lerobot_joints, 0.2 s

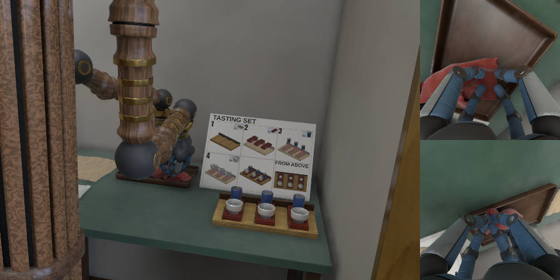R joints -10 -3 12 104 14 -83 -32, 603 -208 64, 31 21 -93, 81 45 37, 0, tips 0 -9 179, 13 3 179, -4 10 178, -13 -1 180. L joints -31 46 5 29 -4 -75 -81, 730 -125 32, 0 0 -100, 33 94 0, 37, tips 0 28 179, 28 0 179, 0 -28 179, -29 0 179. Torso joints 561. Base. Camera -776 -558 617, 95 14 -28, 17 -98 6
{"right_j1.pos": -9.5, "right_j2.pos": -2.8, "right_j3.pos": 12.4, "right_j4.pos": 103.8, "right_j5.pos": 13.9, "right_j6.pos": -83.4, "right_j7.pos": -31.9, "right_grip.pos": 0, "right_thumb_x.pos": 0.0, "right_thumb_y.pos": -9.1, "right_thumb_z.pos": 178.6, "right_index_x.pos": 12.7, "right_index_y.pos": 3.5, "right_index_z.pos": 179.0, "right_middle_x.pos": -4.3, "right_middle_y.pos": 9.8, "right_middle_z.pos": 177.7, "right_ring_x.pos": -13.5, "right_ring_y.pos": -1.1, "right_ring_z.pos": 180.4, "left_j1.pos": -30.8, "left_j2.pos": 46.3, "left_j3.pos": 4.6, "left_j4.pos": 29.5, "left_j5.pos": -3.6, "left_j6.pos": -75.5, "left_j7.pos": -80.6, "left_grip.pos": 19, "left_thumb_x.pos": 0.0, "left_thumb_y.pos": 28.3, "left_thumb_z.pos": 178.7, "left_index_x.pos": 28.3, "left_index_y.pos": -0.1, "left_index_z.pos": 178.8, "left_middle_x.pos": 0.1, "left_middle_y.pos": -28.1, "left_middle_z.pos": 178.9, "left_ring_x.pos": -28.8, "left_ring_y.pos": -0.1, "left_ring_z.pos": 179.0, "t1.pos": 560.8, "forward.pos": 0.0, "left.pos": 0.0, "turn_left.pos": 0.0}

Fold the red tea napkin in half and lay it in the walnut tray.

{"right_j1.pos": -9.5, "right_j2.pos": -2.9, "right_j3.pos": 12.4, "right_j4.pos": 103.9, "right_j5.pos": 13.8, "right_j6.pos": -83.3, "right_j7.pos": -31.9, "right_grip.pos": 0, "right_thumb_x.pos": 0.0, "right_thumb_y.pos": 18.6, "right_thumb_z.pos": 158.9, "right_index_x.pos": -25.5, "right_index_y.pos": -0.2, "right_index_z.pos": 147.6, "right_middle_x.pos": 0.0, "right_middle_y.pos": -26.8, "right_middle_z.pos": 148.4, "right_ring_x.pos": 29.7, "right_ring_y.pos": -0.2, "right_ring_z.pos": 147.3, "left_j1.pos": -30.7, "left_j2.pos": 46.9, "left_j3.pos": 4.5, "left_j4.pos": 27.9, "left_j5.pos": -3.6, "left_j6.pos": -74.5, "left_j7.pos": -80.5, "left_grip.pos": 19, "left_thumb_x.pos": 0.0, "left_thumb_y.pos": 28.4, "left_thumb_z.pos": 178.8, "left_index_x.pos": 28.7, "left_index_y.pos": -0.1, "left_index_z.pos": 178.9, "left_middle_x.pos": 0.1, "left_middle_y.pos": -28.3, "left_middle_z.pos": 178.6, "left_ring_x.pos": -29.2, "left_ring_y.pos": -0.1, "left_ring_z.pos": 179.0, "t1.pos": 560.8, "forward.pos": -0.1, "left.pos": 0.0, "turn_left.pos": 0.0}
